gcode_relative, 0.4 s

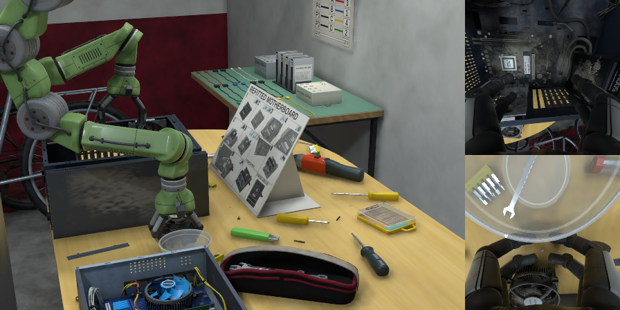R 227 -403 13, 0 0 -100, -84 54 0, 16, tips 18 -16 130, 18 16 130, -18 16 131, -18 -16 130. L 423 9 194, -12 7 -99, -83 53 14, 93, tips 18 54 147, 18 -54 147, -18 -54 146, -18 54 147. Base. Camera -779 -1445 759, 72 61 -34, 64 -76 -2

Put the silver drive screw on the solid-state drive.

T1 G91 G1 X0.2 Y-1.0 Z-5.7 A0.0 B0.1 C0.5 S16.5
T2 G91 G1 X0.0 Y0.0 Z0.0 A0.0 B0.0 C0.0 S93.0
